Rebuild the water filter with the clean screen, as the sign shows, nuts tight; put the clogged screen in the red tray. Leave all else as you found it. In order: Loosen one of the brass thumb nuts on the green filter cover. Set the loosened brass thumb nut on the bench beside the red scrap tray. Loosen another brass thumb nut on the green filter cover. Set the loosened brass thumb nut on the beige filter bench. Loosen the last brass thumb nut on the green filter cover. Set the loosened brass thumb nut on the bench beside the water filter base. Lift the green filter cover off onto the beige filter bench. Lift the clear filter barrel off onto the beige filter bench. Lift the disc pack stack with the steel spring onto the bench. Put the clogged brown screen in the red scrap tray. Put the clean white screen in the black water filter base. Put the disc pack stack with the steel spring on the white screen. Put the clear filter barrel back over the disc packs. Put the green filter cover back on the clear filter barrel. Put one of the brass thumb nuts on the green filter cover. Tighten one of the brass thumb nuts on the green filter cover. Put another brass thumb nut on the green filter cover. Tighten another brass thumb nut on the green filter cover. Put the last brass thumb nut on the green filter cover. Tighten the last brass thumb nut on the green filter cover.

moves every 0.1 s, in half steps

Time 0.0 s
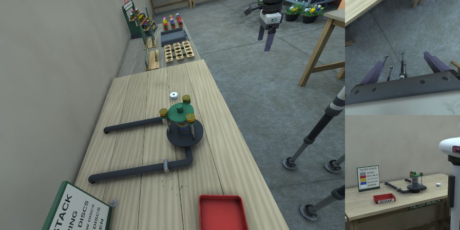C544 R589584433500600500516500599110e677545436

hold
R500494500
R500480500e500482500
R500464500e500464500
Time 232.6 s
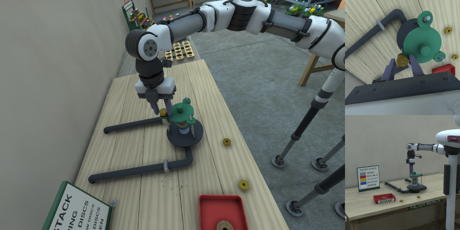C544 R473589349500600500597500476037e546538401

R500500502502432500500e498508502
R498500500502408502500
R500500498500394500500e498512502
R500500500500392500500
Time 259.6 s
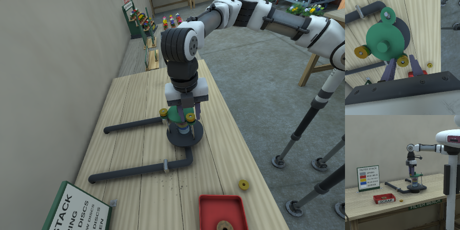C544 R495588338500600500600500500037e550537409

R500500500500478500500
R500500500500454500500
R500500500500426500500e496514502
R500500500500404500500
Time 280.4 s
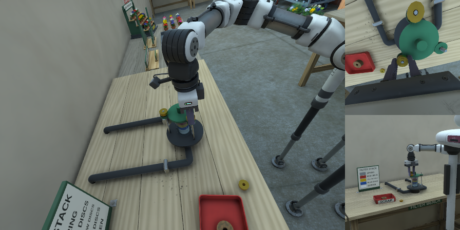C544 R495589338500600500510500599028e550536409

R498502500500582500500
R498502500500560500500
R498502500500544502500
R498502500500534502500
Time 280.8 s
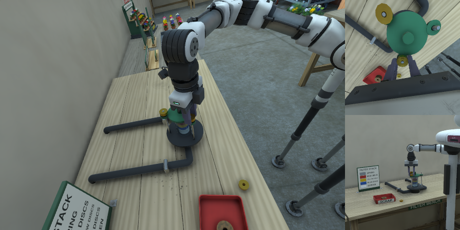C544 R495589338500600500555500583028e550536409

R498502500498524500500
R498502500498518500500e500508504
hold
hold
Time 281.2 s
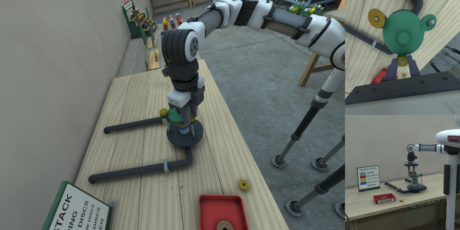C544 R495589338500600500565500576028e550536409

hold
R498502500500502500516
hold
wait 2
R500500500
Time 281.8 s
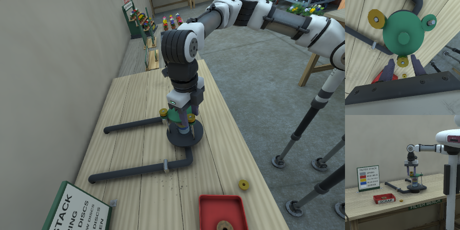C544 R495589338500600500566500575044e550537409

hold
hold
hold
R500480500
R502466496
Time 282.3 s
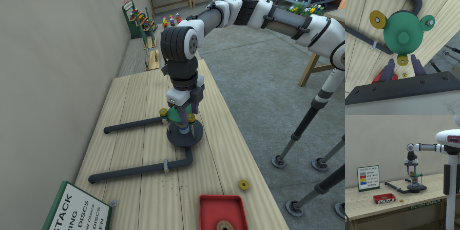C544 R495586338500600500566500575044e550536409

R514476483500494500500
R528500469500486500503
R542528450500474500500
R552548435500466500506
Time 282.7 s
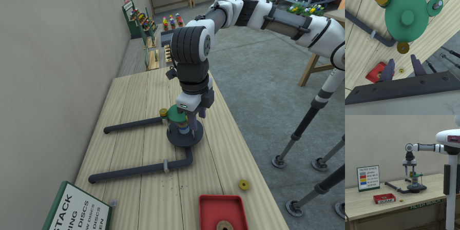C544 R502588329500600500555500584044e549536407

R558560430500462500500e481520476
R558562430500460500500
R556564432500458500500
R556566432500458500503
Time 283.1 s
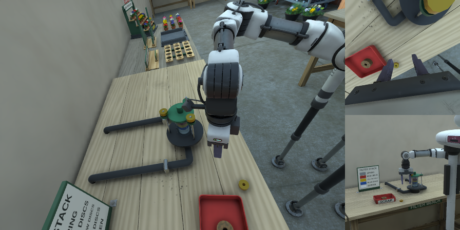C544 R514602314500600500527500596053e544542400

R556566434500460500500
R554564436498462500500e477528457
R546556445498468500500
R539546454500474500500
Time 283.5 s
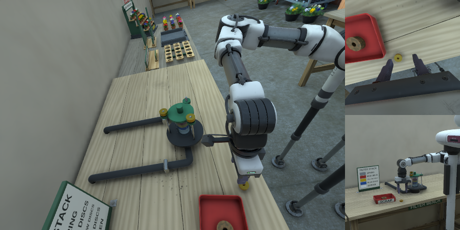C544 R525615301500600500501500600053e539548391

R528534467500482500500
R517522478500490500500
R507510491
hold
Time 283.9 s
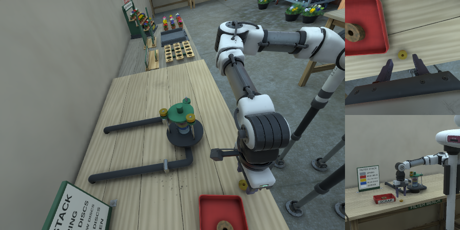C544 R528619297500600500494500600053e537551386

R500500500
hold
R500500500500498500500
hold
R500508500500500500491
R500524500
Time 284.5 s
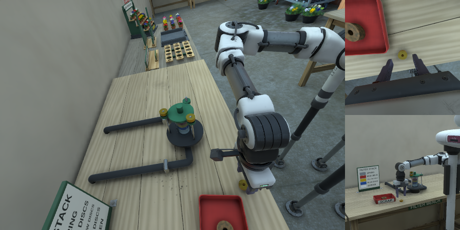C544 R528620297500600500494500600053e537552386

R500536500500502500490
R500540500e498512500
R500534500
R500524500
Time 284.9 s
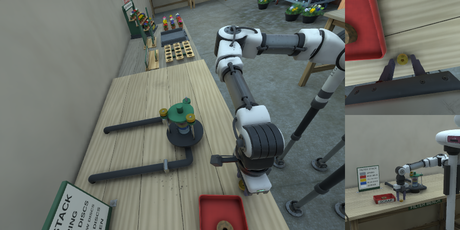C544 R528628297500600500494500600043e536555386

R500514500
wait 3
R500500500500500500460
R500500500500500500460
R500500500500500500460
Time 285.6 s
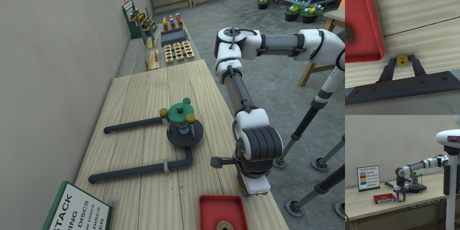C544 R528629297500600500494500600043e536556386

hold
R500500500500500500460
hold
hold
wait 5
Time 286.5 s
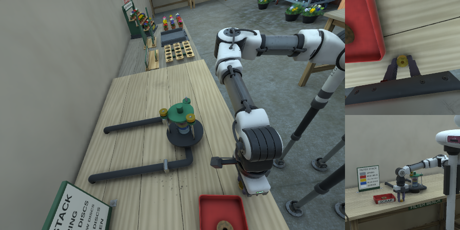C544 R528629297500600500494500600028e536556386

R500474502500486500500
R500446504500470500500
R495420509500444500500
R490408517500420500500e512464521
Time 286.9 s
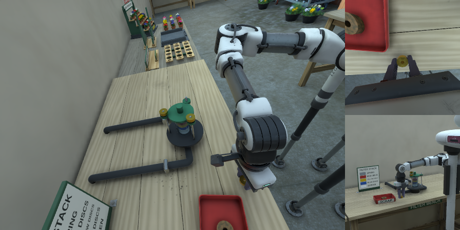C544 R528619298500600500472500596028e537552388

R485402528500404500500e515464530
R479406540502398500500e515474532
R472416551502396500500e516486538
R467426559502394500500e516494540
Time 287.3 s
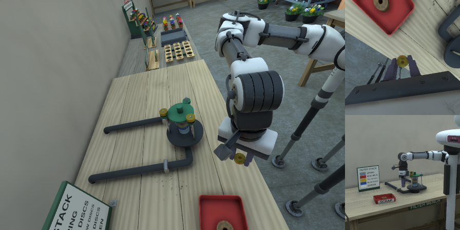C544 R523599306500600500414500552028e541547395

R464436566502394500500e517500544
R462444570502394500500e517504544
R459454574500394500500e519508546
R457460578500394500500e527486547
